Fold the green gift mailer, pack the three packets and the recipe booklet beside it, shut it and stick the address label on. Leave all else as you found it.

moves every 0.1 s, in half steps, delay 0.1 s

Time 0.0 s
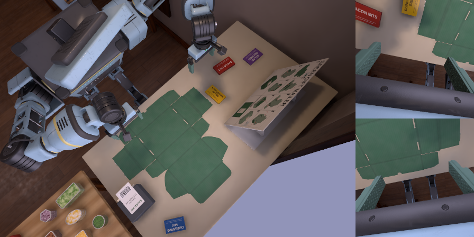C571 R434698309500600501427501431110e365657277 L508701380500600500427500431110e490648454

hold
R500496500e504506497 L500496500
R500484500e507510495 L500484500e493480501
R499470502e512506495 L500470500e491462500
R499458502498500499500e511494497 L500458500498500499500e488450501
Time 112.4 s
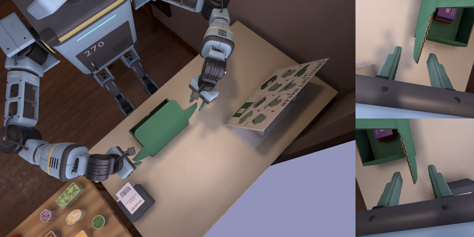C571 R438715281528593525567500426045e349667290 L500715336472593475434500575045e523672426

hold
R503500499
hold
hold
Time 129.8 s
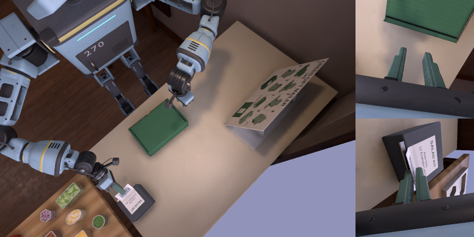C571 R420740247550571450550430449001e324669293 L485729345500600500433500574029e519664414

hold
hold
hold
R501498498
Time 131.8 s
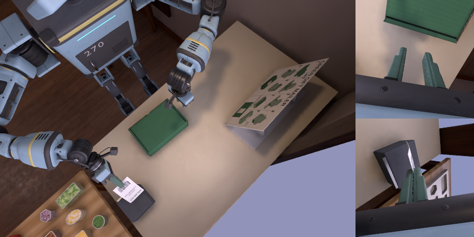C571 R427716256549571449549429449000e324659292 L485729345500600500433500574029e519664414

R543490596500504500500e548502491
R541496595500504500500
R541504600500504500500
R540506602500504500500
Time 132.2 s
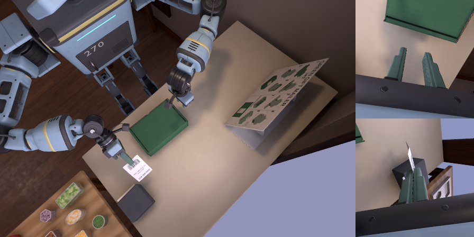C571 R436714278547571447547429448000e334660290 L485729345500600500433500574029e519664414

R538508601500504500500
R536508600500504500500e584512503
R536508600500504500500e592512509
R537508598500504500500e596518515
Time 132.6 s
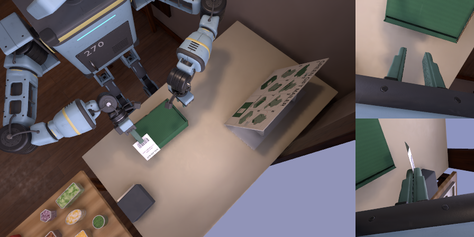C571 R444716300546570446546429446000e351664290 L485729345500600500433500574029e519663414

R542516594e599526522
R546518582500502500500e594524528
R529514549
R511504517
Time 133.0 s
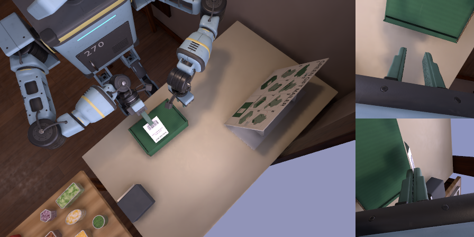C571 R453719319544571445545429445000e372669295 L485729345500600500433500574029e519664414

hold
R499500497
hold
hold
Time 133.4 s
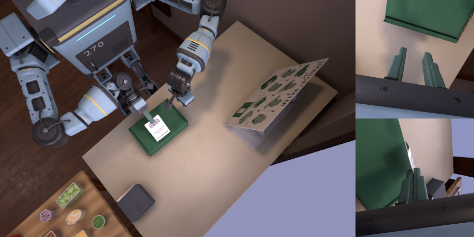C571 R453720320544571445545429445000e375669296 L485729345500600500433500574029e519663414

R490514502
R482530504
R482536509
R484534514
